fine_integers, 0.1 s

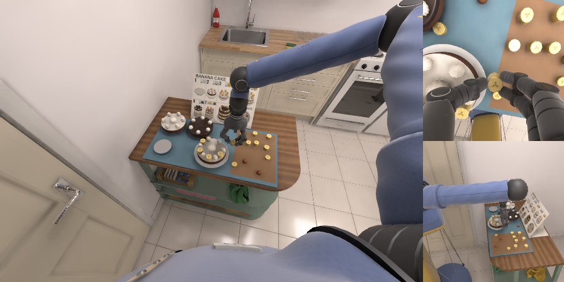R 666 -205 944, 1 -1 -100, -21 -98 1, 18, tips 0 -21 176, 15 20 177, -15 20 178. Base. Head -8 51. Camera 133 -17 1637, 62 -8 -78, -14 -99 0
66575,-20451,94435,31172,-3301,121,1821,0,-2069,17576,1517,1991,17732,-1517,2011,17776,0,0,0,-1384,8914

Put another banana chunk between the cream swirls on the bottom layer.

66486,-17667,96082,31366,13,-33,332,0,-1492,17368,1517,1488,17571,-1517,1392,17591,-11,10,-1,-1380,8913
